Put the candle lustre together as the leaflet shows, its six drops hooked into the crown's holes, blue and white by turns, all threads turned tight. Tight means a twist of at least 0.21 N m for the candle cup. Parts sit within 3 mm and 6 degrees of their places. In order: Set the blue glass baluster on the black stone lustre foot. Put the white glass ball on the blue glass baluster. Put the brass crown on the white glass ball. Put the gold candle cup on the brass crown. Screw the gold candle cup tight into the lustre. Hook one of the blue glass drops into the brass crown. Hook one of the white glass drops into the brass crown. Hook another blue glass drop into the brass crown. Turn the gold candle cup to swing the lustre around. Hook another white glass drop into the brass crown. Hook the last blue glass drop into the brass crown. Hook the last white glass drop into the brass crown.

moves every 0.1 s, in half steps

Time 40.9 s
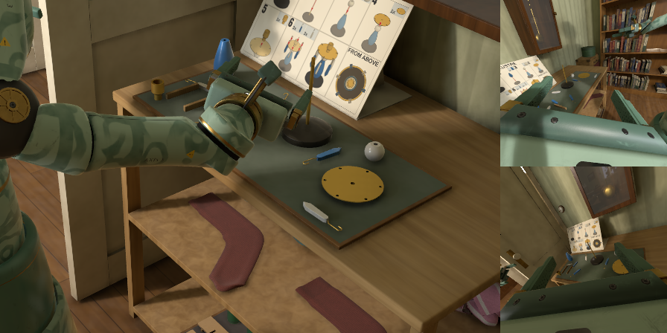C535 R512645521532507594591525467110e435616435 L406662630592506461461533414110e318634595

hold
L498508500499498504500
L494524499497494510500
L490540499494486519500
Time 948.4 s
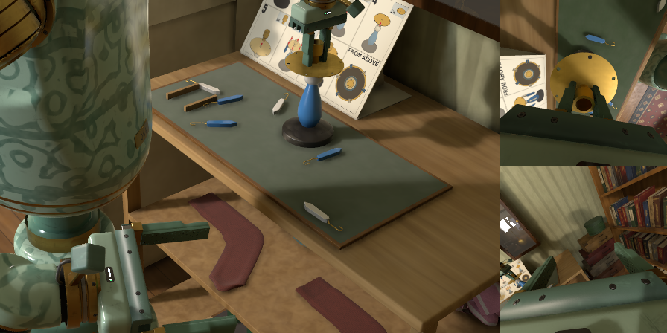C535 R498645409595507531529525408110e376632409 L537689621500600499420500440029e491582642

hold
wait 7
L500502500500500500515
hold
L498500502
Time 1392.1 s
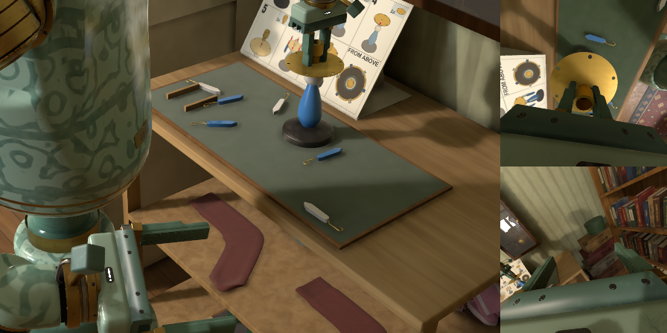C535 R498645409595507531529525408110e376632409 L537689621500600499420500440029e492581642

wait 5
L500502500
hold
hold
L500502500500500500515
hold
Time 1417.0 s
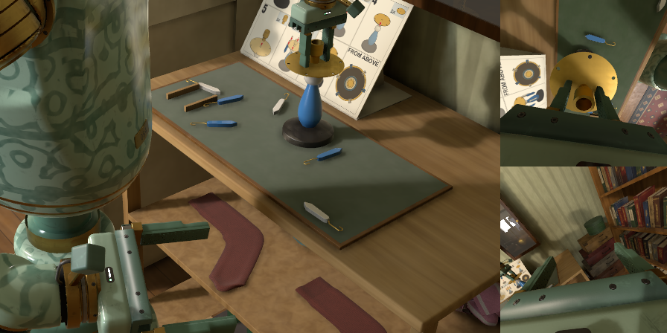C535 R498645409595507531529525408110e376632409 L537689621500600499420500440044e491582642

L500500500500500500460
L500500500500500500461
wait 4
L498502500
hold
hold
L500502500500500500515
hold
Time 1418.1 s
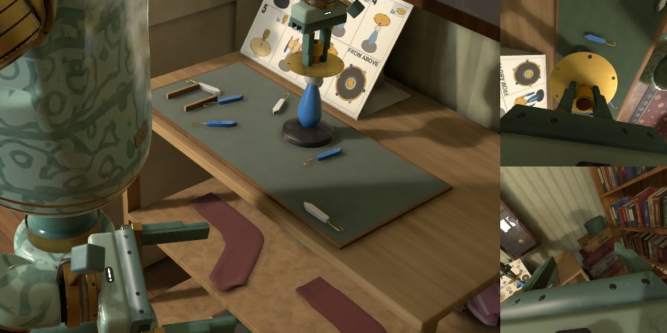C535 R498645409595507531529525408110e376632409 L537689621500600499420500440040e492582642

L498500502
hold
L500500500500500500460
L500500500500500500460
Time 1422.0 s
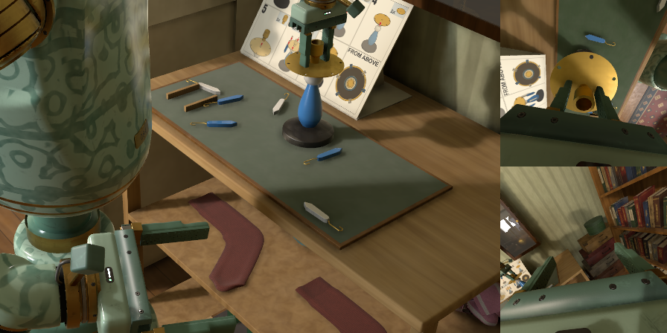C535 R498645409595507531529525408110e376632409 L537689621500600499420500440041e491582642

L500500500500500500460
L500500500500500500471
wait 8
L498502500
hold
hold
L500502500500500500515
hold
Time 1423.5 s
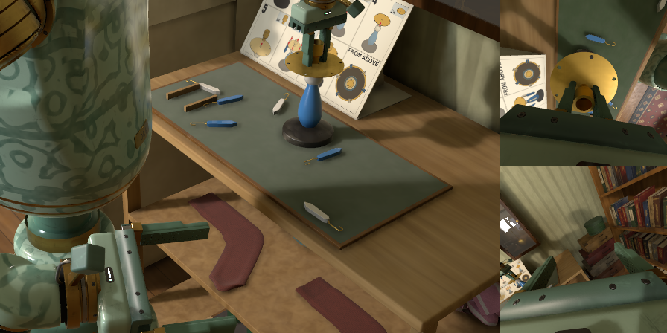C535 R498645409595507531529525408110e376632409 L537689621500600499420500440041e492582642

hold
L498500502
L498500502500500500460
L498500500500500500460
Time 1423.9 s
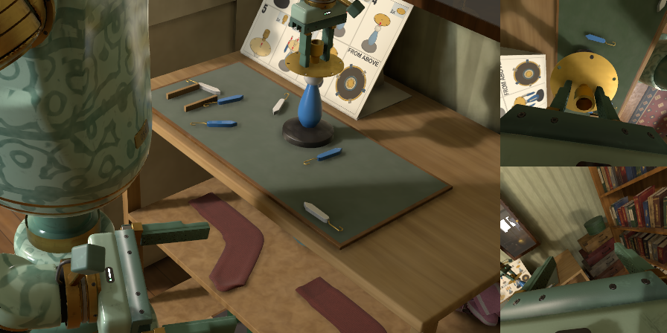C535 R498645409595507531529525408110e376632409 L537689622500600499420500440039e491582642

L500500500500500500461
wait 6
L500502500
hold
hold
L500502500500500500515
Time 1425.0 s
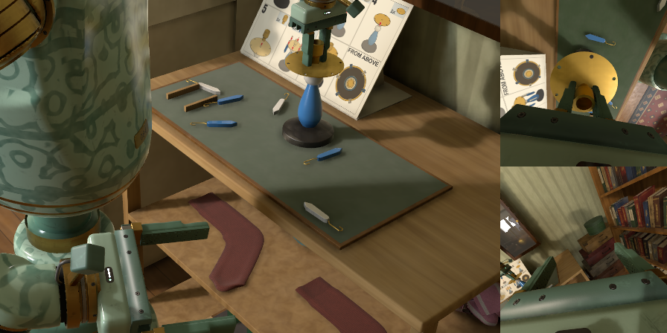C535 R498645409595507531529525408110e376632409 L537689622500600499420500440029e491581642

hold
L500500500
hold
L500500500498500498460
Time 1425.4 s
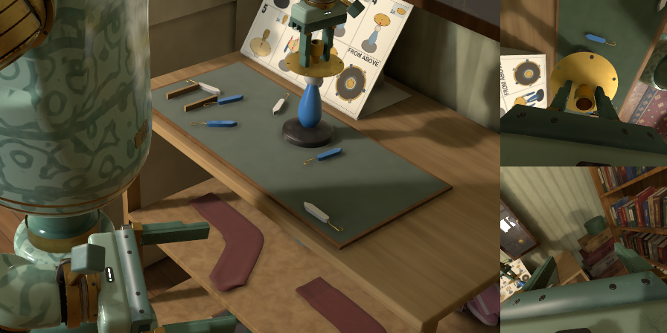C535 R498645409595507531529525408110e376632409 L537689621500600499420500440042e492581642

L500500500498500498460
L500500500500500500471
hold
hold
hold
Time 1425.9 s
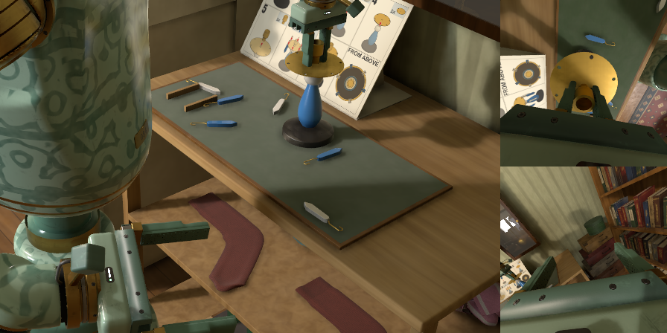C535 R498645409595507531529525408110e376632409 L537689621500600499420500440029e491582642

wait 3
L500502500
hold
hold
L500502500500500500515
hold
L498500500
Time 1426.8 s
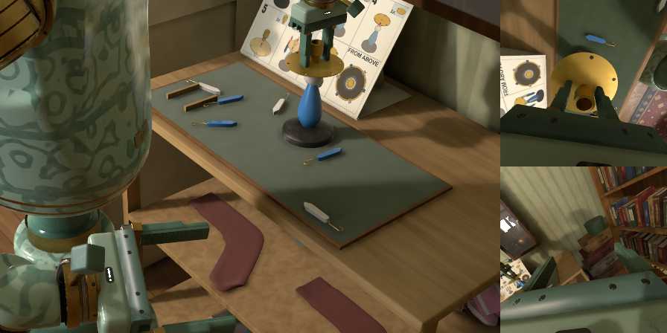C535 R498645409595507531529525408110e376632409 L537689621500600499420500440044e491582642

hold
hold
hold
L500500500500500500460
L500500500500500500460
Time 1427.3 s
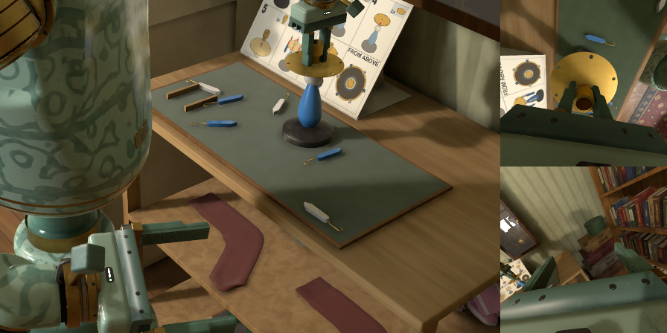C535 R498645409595507531529525408110e376632409 L537689621500600499420500440029e491582642

L500500500500500500471
hold
hold
hold
L500502500
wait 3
L500502500500500500515
hold
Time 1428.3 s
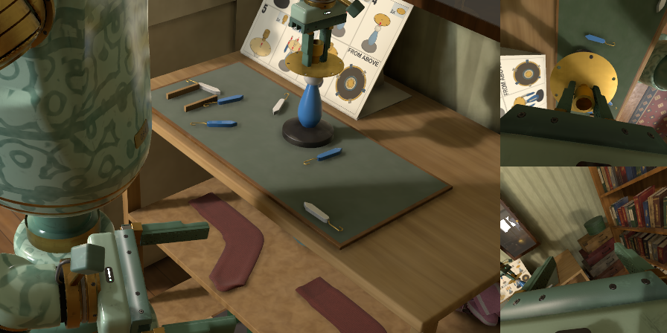C535 R498645409595507531529525408110e376632409 L537689621500600499420500440043e491582642

L500500500
hold
hold
L500500500500500500460
L500500500500500500460
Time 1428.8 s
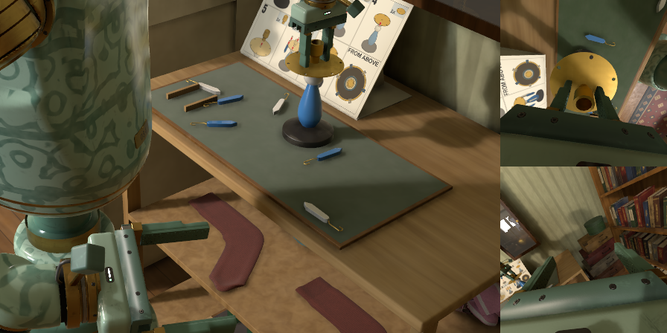C535 R498645409595507531529525408110e376632409 L537689621500600499420500440031e491582642

L500500500500500500460
L500500502500500500490
L500500502500500500490
L500500500500500500490
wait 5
L500500502500500500515
hold
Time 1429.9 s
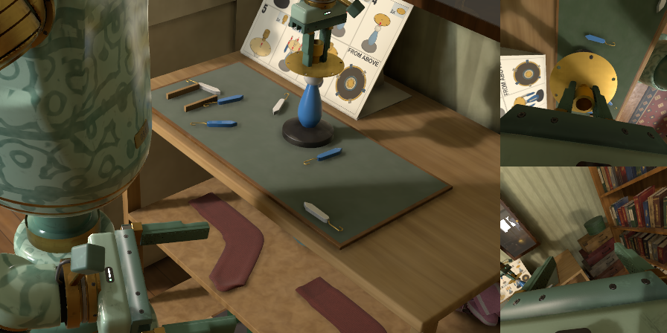C535 R498645409595507531529525408110e376632409 L537689621500600499420500440031e491582642

hold
L498500500
L498500500500500500460
L498500500500500500460
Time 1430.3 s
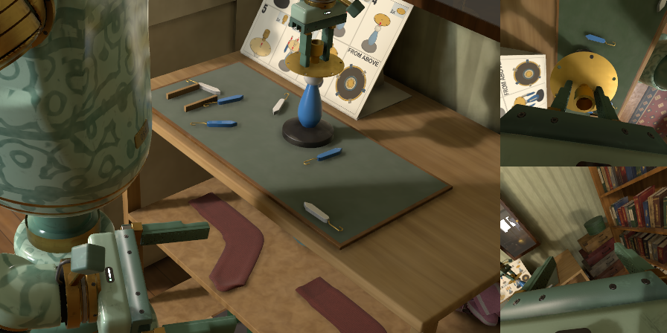C535 R498645409595507531529525408110e376632409 L537689622500600499420500440030e491582642

L500500500500500500460
L500500500500500500490
L500500500500500500490
L500500500500500500490
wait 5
L500502500
hold
hold
L500502500500500500515
hold
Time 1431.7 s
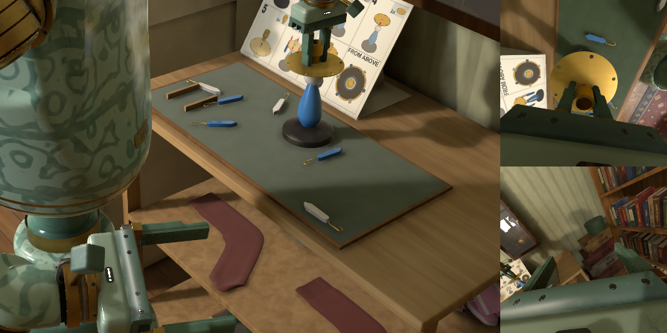C535 R498645409595507531529525408110e376632409 L537689621500600499420500440042e491582642

L500500500
hold
L500500500500500500460
L500500500500500500460
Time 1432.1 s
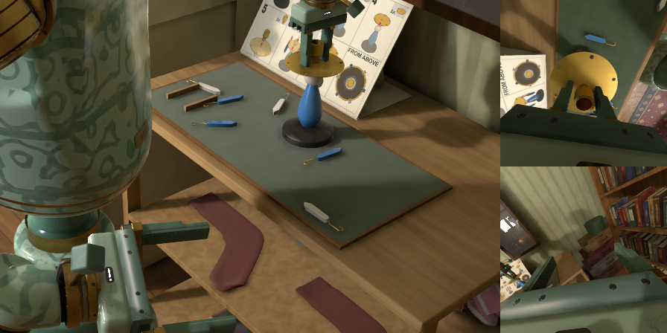C535 R498645409595507531529525408110e376632409 L537689621500600499420500440029e492581642

L500500500500500500461
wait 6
L500502500
hold
hold
L500502500500500500515
L500500500
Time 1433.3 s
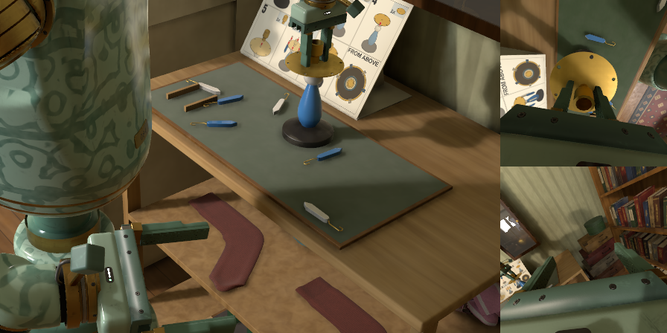C535 R498645409595507531529525408110e376632409 L537689621500600499420500440044e492581642

hold
hold
L500500500500500500460
L500500500500500500460
L500500500500500500460
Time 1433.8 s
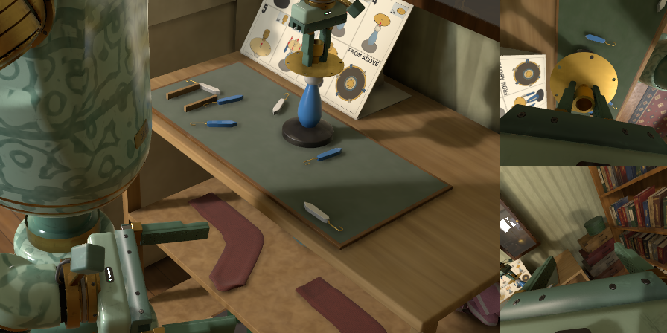C535 R498645409595507531529525408110e376632409 L537689621500600499420500440029e492581642

L500500500498500500490
L500500500498500500490
L500500500500500500490
hold
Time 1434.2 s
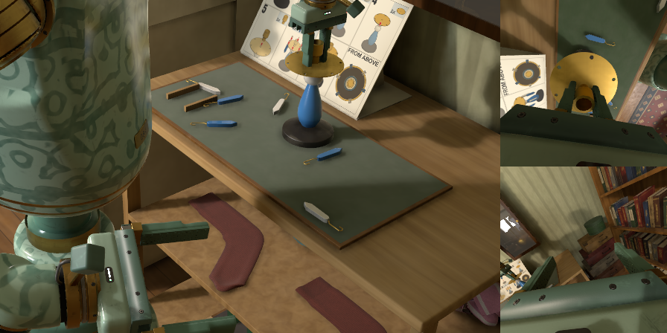C535 R498645409595507531529525408110e376632409 L537689621500600499420500440029e492581642

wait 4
L500502502
hold
hold
hold
L500502500500500500515
hold
hold
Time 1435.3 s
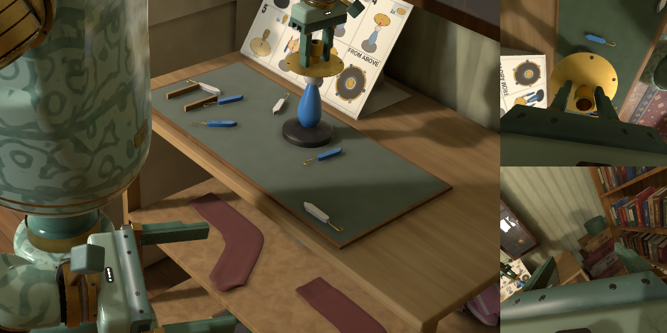C535 R498645409595507531529525408110e376632409 L537689621500600499420500440044e492581642

L498500502
L498500500500500500460
L498500500500500500460
L500500500500500500461
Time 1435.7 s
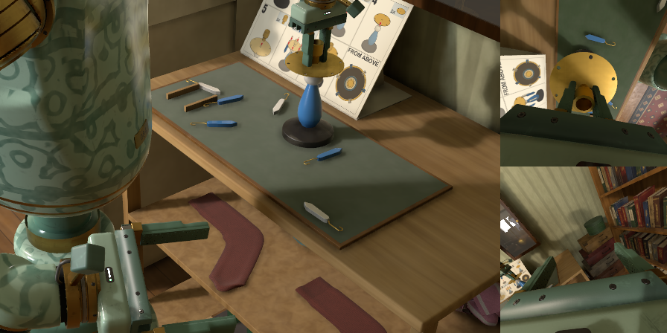C535 R498645409595507531529525408110e376632409 L537689621500600499420500440029e492581642

hold
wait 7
L500502500500500500515
hold
L500500500
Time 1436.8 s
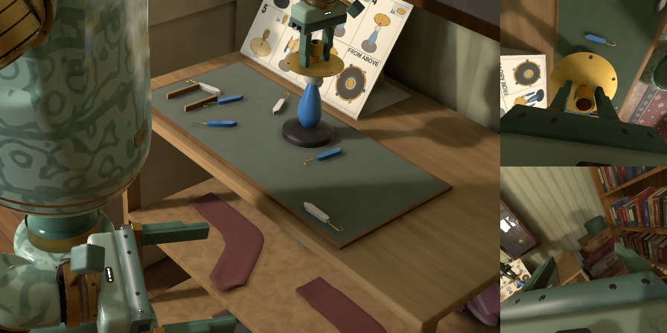C535 R498645409595507531529525408110e376632409 L537689621500600499420500440044e492581642

hold
L500500500500500500460
L498500500500500500460
L500500502500500500471
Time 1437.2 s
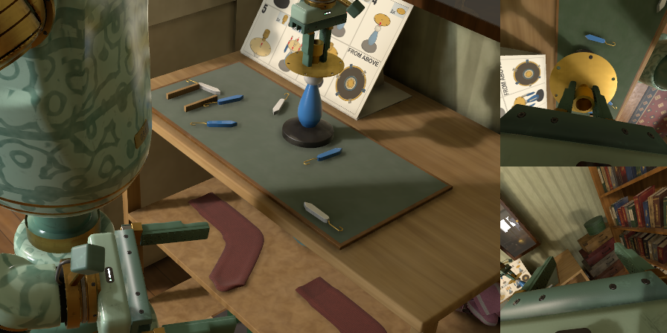C535 R498645409595507531529525408110e376632409 L537689621500600499420500440029e492581642

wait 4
L500502500
hold
hold
L500502502500500500515
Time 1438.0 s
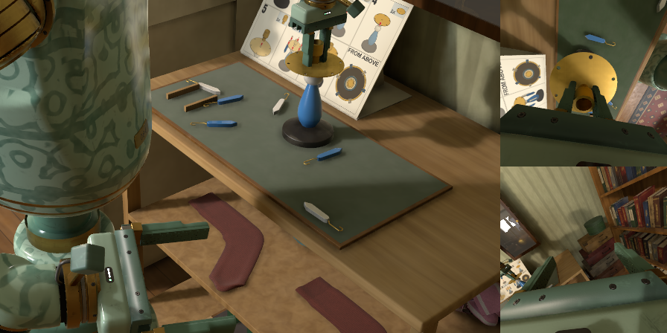C535 R498645409595507531529525408110e376632409 L537689621500600499420500440029e492581642

hold
L498500500
hold
hold
hold
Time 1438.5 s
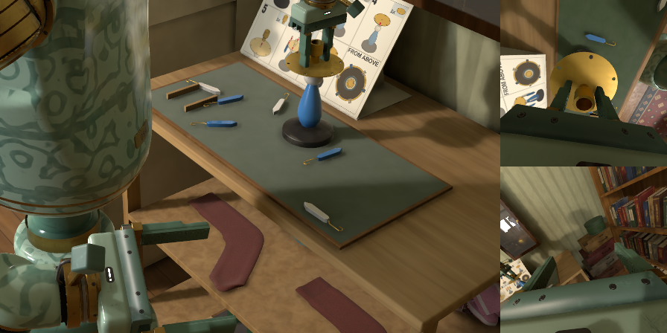C535 R498645409595507531529525408110e376632409 L537689621500600499420500440044e492581642

L500500500498500500460
L500500500498500500460
L500500500500500500471
hold
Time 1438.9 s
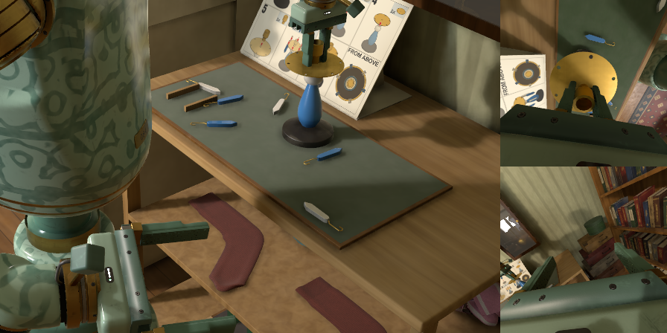C535 R498645409595507531529525408110e376632409 L537689621500600499420499440029e492581642

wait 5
L500502500
hold
hold
L500502500500500500515
L500500500
hold
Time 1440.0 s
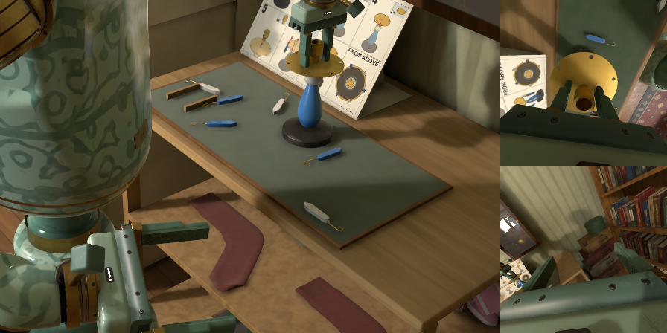C535 R498645409595507531529525408110e376632409 L537689621500600499420500440044e492581642

hold
L500500500500500500460
L500500500500500500460
L498500500500500500461
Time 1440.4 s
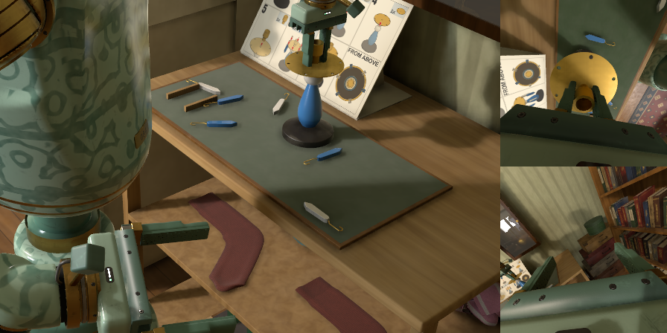C535 R498645409595507531529525408110e376632409 L537689621500600499420500440029e492581642

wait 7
L500502500
hold
hold
hold
L500502502500500500515
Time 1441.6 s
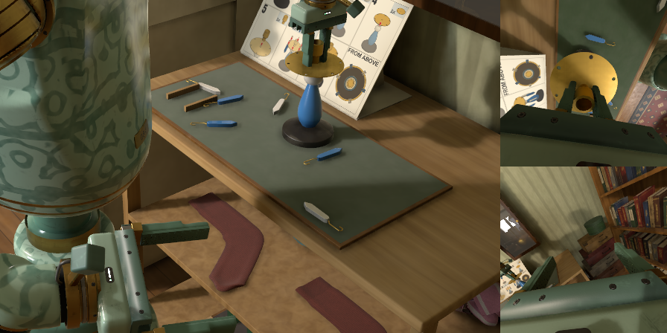C535 R498645409595507531529525408110e376632409 L537689621500600499420500440031e492581642

L500500502
hold
hold
L498500500500500500460
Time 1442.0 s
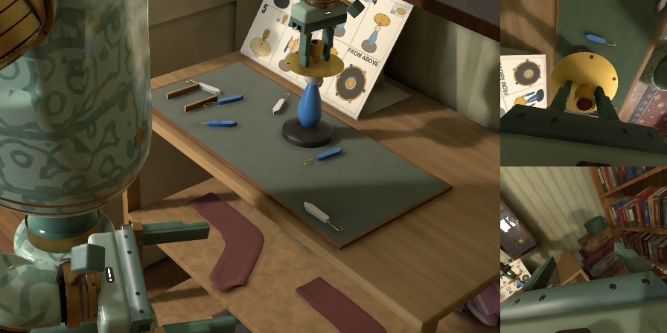C535 R498645409595507531529525408110e376632409 L537689622500600499420500440042e492581642

L498500500500500500460
L500500500500500500471
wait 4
L500502500
hold
hold
L500502500500500500515
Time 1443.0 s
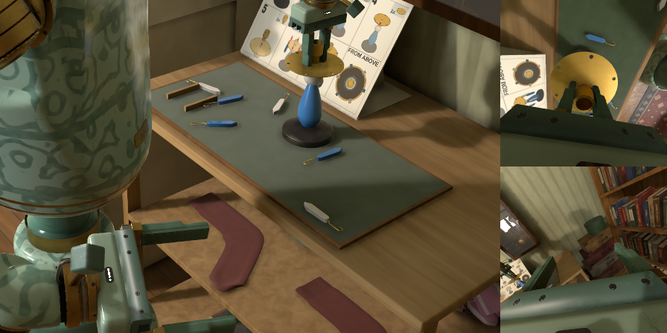C535 R498645409595507531529525408110e376632409 L537689621500600499420500440029e492581642

hold
L500500500
hold
L500500500500500500460
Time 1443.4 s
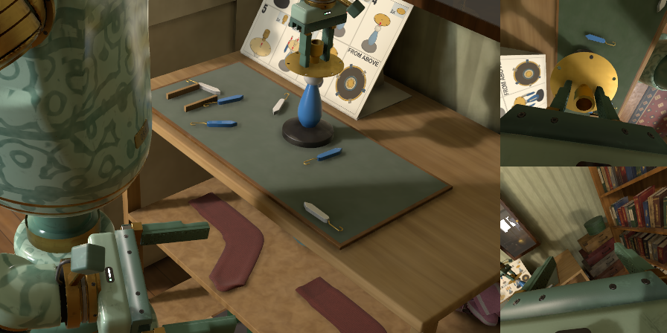C535 R498645409595507531529525408110e376632409 L537689621500600499420500440044e492581642

L500500500500500500460
L500500500498500500461
hold
hold
hold
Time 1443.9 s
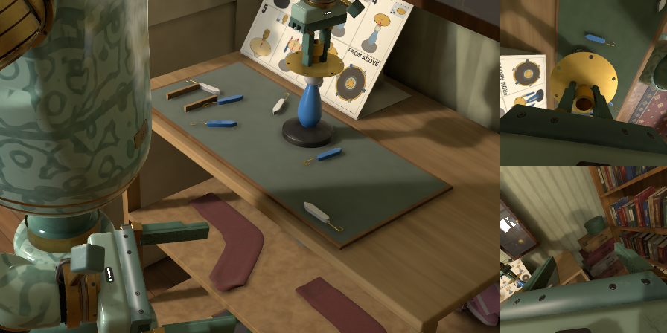C535 R498645409595507531529525408110e376632409 L537689621500600499420500440029e492581642

hold
L500502500
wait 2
L500502500500500500515
hold
L498500500
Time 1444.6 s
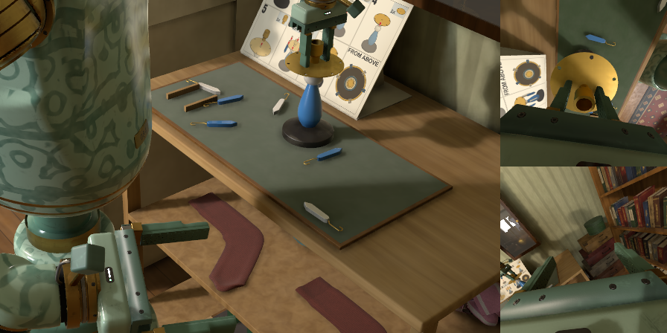C535 R498645409595507531529525408110e376632409 L537689621500600499420500440044e492581642

hold
hold
hold
L500500500500500500460
L500500500500500500460
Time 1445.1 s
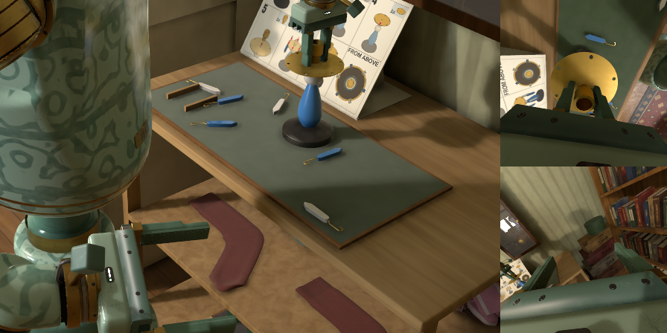C535 R498645409595507531529525408110e376632409 L537689621500600499420500440029e492581642

L500500500500500500467
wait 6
L500502500
hold
hold
L500502500500500500515
L500500500
